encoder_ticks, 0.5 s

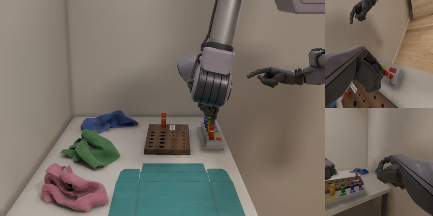R joints 22 -7 67 72 -72 -51, 532 39 174, -15 77 -63, 64 56 53, 0, tips 32 78 94, 26 110 122, 5 40 64, -11 38 59, -27 36 54. L joints -20 13 119 34 -68 -37, 342 249 103, 0 0 -100, -76 65 0, 0, tips 23 -42 81, 21 -51 126, 5 -44 75, -11 -40 66, -27 -37 59. Torso joints 708. Base. Camera -1130 428 533, 97 -1 -25, -1 -100 0
2303,1966,2811,2872,1230,1466,0,32,78,94,26,110,122,5,40,64,-11,38,59,-27,36,54,1823,2192,3402,2431,1270,1629,0,23,-42,81,21,-51,126,5,-44,75,-11,-40,66,-27,-37,59,708,0,0,2048

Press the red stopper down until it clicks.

2300,1966,2815,2872,1229,1467,0,32,78,94,26,110,121,5,40,64,-11,37,59,-27,37,54,1817,2182,3368,2432,1302,1602,0,21,-44,81,20,-46,124,5,-43,75,-11,-40,66,-27,-37,59,708,0,0,2048
